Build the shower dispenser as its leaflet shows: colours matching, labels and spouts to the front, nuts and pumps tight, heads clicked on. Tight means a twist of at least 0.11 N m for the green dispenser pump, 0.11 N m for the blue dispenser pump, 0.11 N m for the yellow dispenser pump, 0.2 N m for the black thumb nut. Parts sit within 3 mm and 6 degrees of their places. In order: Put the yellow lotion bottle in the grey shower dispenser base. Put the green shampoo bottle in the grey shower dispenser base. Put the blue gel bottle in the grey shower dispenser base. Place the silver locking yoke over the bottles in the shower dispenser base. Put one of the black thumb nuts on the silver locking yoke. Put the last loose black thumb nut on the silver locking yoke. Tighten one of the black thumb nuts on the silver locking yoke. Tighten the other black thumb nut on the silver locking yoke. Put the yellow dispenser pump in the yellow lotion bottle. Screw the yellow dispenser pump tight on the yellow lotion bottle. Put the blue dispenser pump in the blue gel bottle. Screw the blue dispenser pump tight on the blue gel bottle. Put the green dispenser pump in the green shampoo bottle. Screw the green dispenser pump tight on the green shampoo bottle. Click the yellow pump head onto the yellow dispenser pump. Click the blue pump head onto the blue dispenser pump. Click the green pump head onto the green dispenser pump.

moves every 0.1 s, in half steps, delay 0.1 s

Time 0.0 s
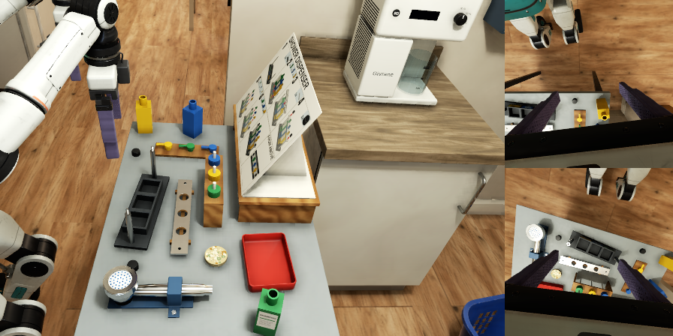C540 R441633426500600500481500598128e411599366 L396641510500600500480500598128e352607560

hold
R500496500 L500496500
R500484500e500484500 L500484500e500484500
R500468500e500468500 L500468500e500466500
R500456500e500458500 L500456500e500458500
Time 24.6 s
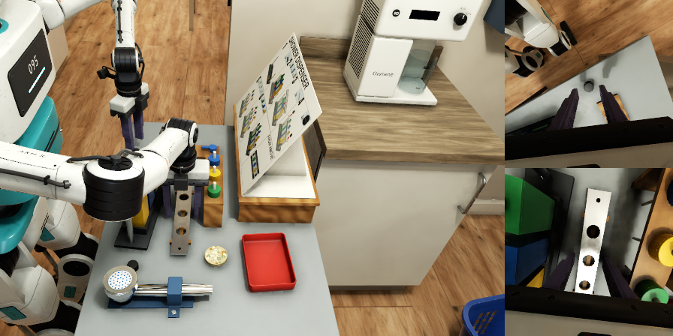C540 R475700433500600501600500505045e459609363 L433691494500600500531500595045e415597562

hold
R500494500
R500466500500502500500
R497434501
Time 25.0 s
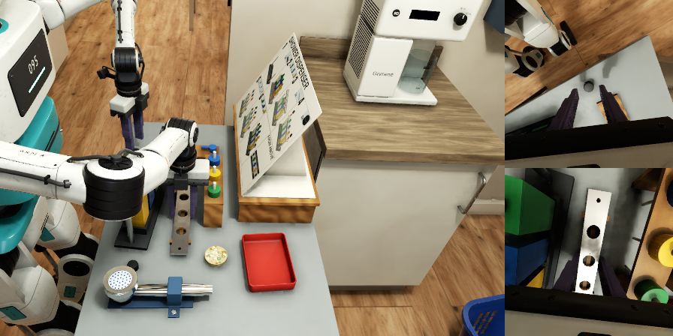C540 R475699433500600500600500505039e459608363 L433692494500600500531500595045e415597562

R491410501500504500500
R484396502500506500500
R470398505499508502500
R456406507499508502500
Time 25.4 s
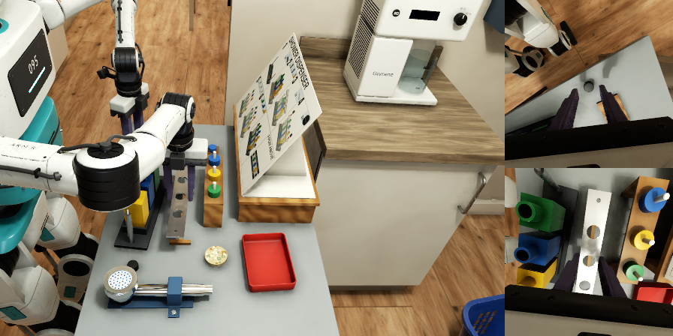C540 R473678433501600501600499501039e458597360 L433691494500600500531500595045e415597562

R440422509497508501500
R428440511499508502500e493456506
R426464512500506500500
R430486512500504500500
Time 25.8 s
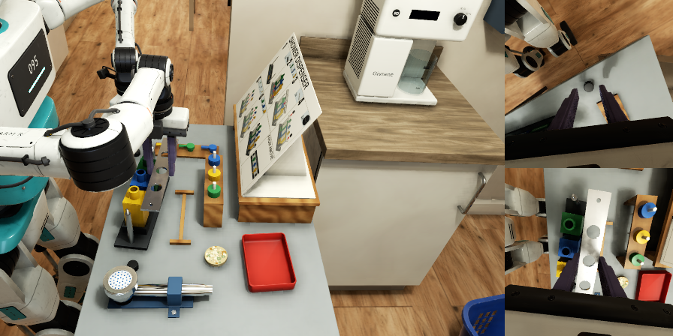C540 R459663435501600500600499495039e456588361 L433691494500600500531500595045e415597562

R453514509
R479532504499502502500
R491524501
hold
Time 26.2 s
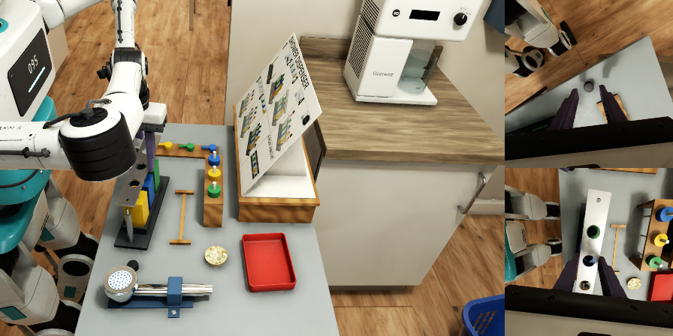C540 R450666437500600500600500493039e457589363 L433692494500600500531500595045e415597562

R500500500
hold
R502500501501500503500
R502504501501500509500
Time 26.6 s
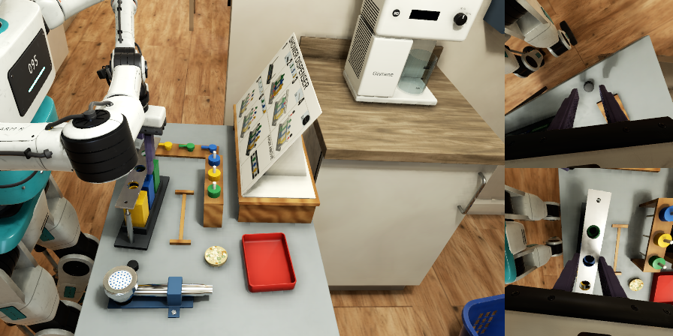C540 R450667437500600500600500493039e457589362 L433691494500600500531500595045e415597562

R504506502503500514500
R502506501502500516500
R500506500502500516500
R500506500
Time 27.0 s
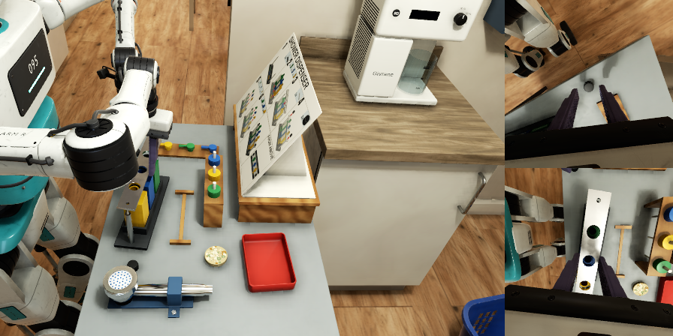C540 R450668437489599501599511493039e457593361 L433691494500600500531500595045e415597562

R500506500500500504500
R497506501
R496504500
R496502500499500497500
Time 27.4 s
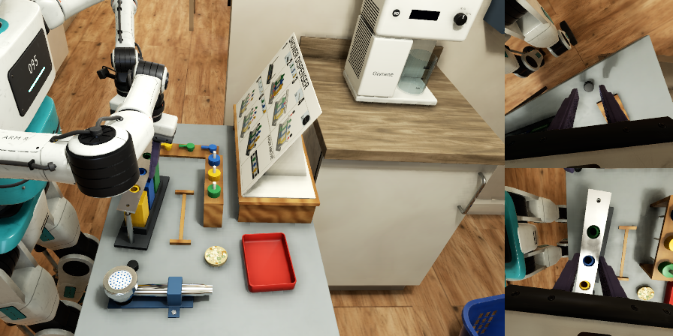C540 R450669437485599502599515493039e458594361 L433691494500600500531500595045e415597562

R496502500499500493500
R498504499498500488500
R500506500500500485500
R502510501498500484500
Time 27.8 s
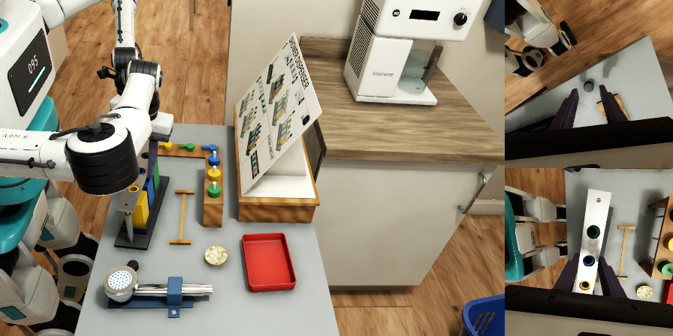C540 R450669437492600501599508493039e457592362 L433691494500600500531500595045e415597562

R503512499497500486500
R501518498
R500522500
hold
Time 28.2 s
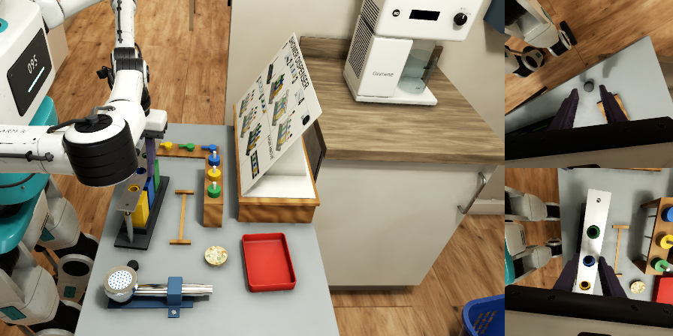C540 R450669437499600501600501493040e457591363 L433691494500600500531500595045e415597562

hold
hold
R498504499
hold
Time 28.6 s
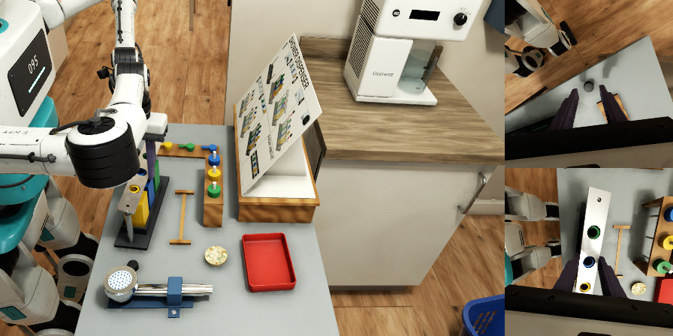C540 R450671437499600500600501493039e457592363 L433691494500600500531500595045e415597562

R500494500
R500484500
R500478500
R501480498
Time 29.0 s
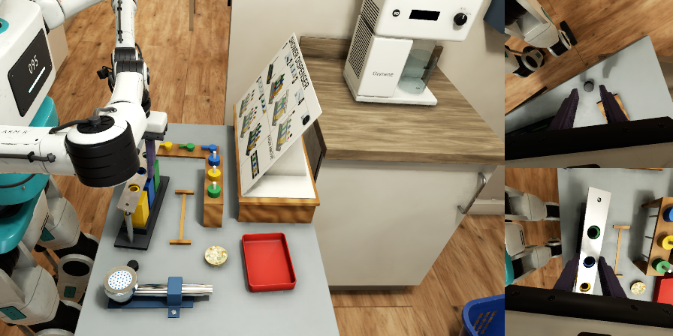C540 R450669437499600500600501493039e457591363 L433691494500600500531500595045e415597562

R500488500
hold
R500498500
hold
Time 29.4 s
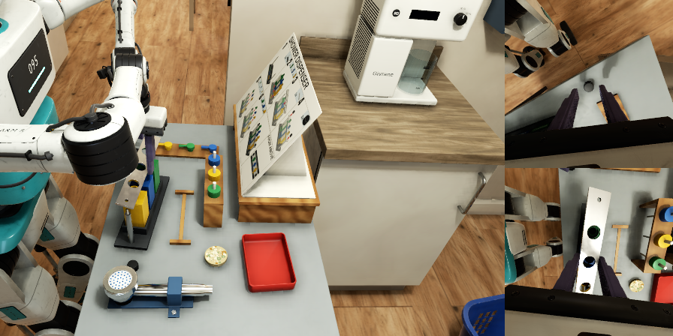C540 R450667437499600500600501493039e457590362 L433691494500600500531500595045e415597562

R500500500
R500506500502498505500
R502510501505498513500
R502510501504500517500
R500508500501502518500
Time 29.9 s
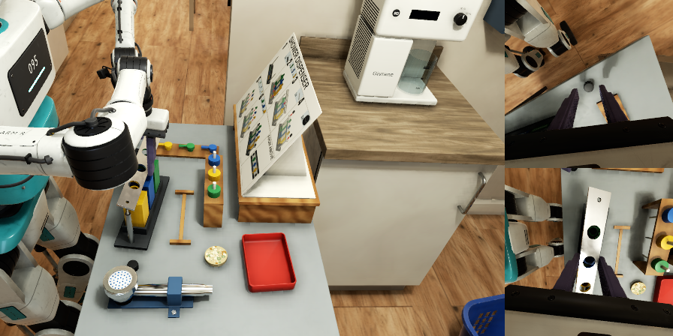C540 R450668437493600503600507494039e457593361 L433691494500600500531500595045e415597562

R499506502
R500506500
R496506498
R496504500
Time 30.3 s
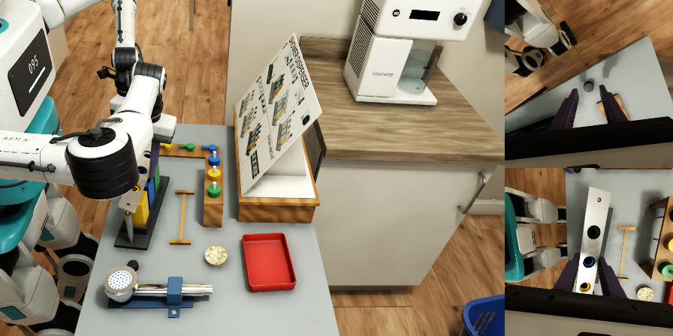C540 R450670437487599503599513493039e458595360 L433691494500600500531500595045e415597562

R496502500
R496500500500500496500
R500502500500500489500
R502502501500498485500e498480506
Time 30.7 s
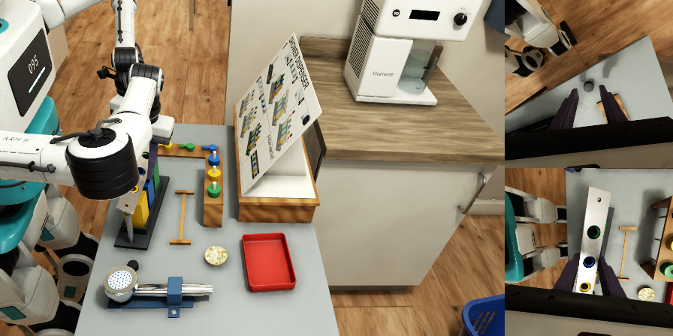C540 R449670437490599503599510493039e457594361 L433691494500600500531500595045e415597562

R503502499498500484500
R502504501498500488500
R502508501499500493500
R503508499
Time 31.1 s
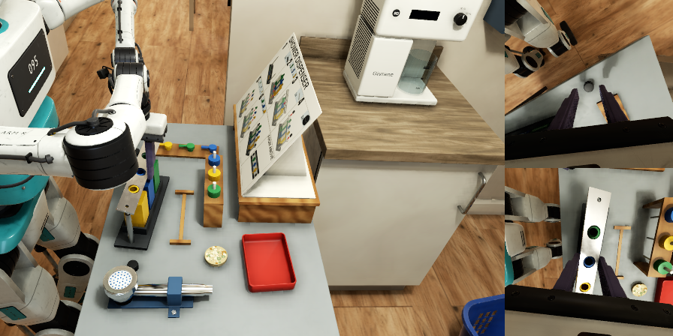C540 R450671437500600502600500494039e457591362 L433691494500600500531500595045e415597562

R500504500
hold
R500500500
hold
hold
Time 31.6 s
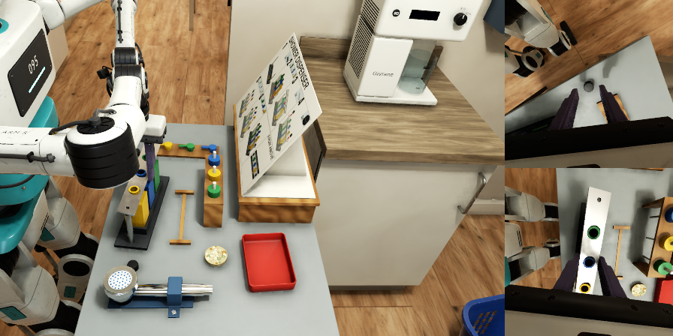C540 R450672437501600502600499493039e457592362 L433691494500600500531500595045e415597562

R500506500
R500512500
R500514500
R500512500500498500514
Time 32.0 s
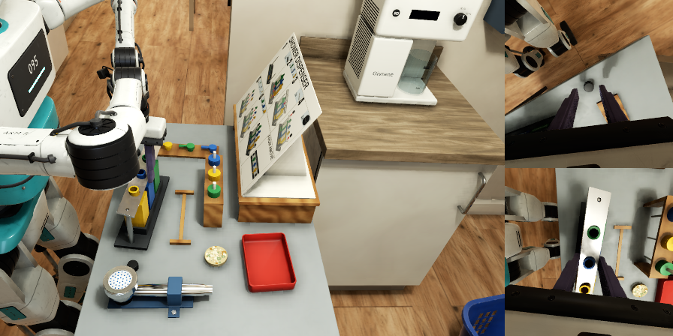C540 R450674437501600501600499493039e458593363 L433691494500600500531500595045e415597562

R500508500500498500511
hold
hold
hold
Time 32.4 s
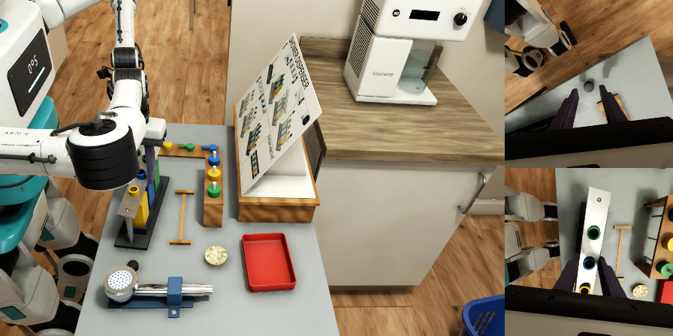C540 R450674437501600501600499493052e458593363 L433691494500600500531500595045e415597562

hold
R498502499
R501474498
R500444494
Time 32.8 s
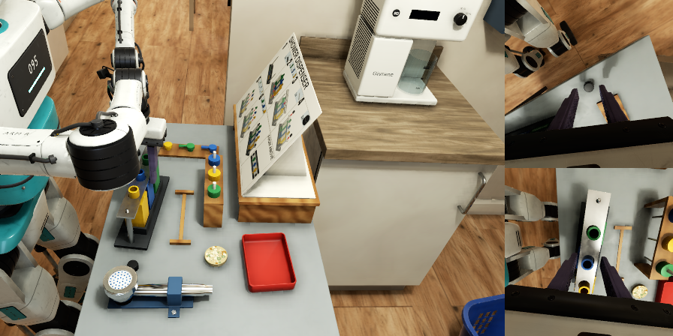C540 R450672437500600501600500494050e457592362 L433692494500600500531500595045e415597562

R501440472500494500500
R501458446500488500495
R504488417500482500500
R505512396500476500500
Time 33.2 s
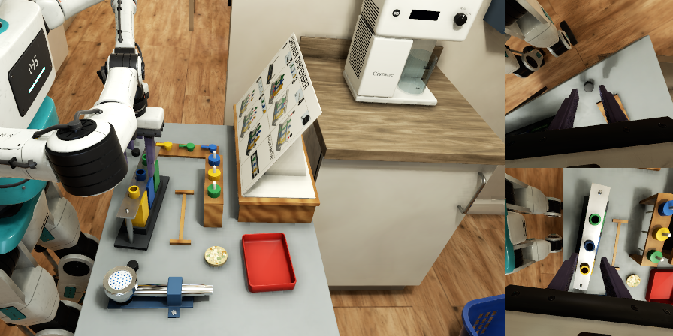C540 R451663426501600502600499502050e453589350 L433691494500600500531500595045e415597562

R503524389497470501505e453518394
R503530390496464500500e446518401
R503540399496464500500
R502552412497468501500
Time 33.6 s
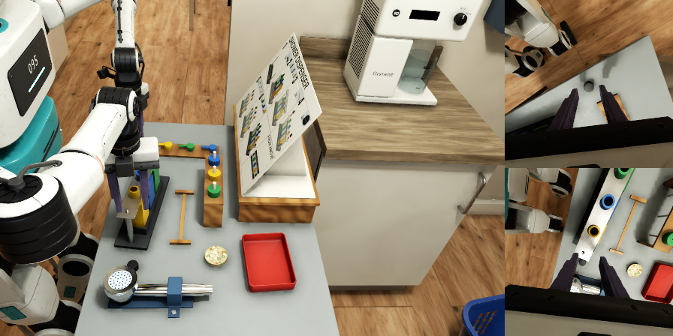C540 R451670402500600501596499527045e441594327 L433692494500600500531500595045e415597562

R503570436497474501500
R502584460497480501500
R501580481498486499500
R500562494498492499500
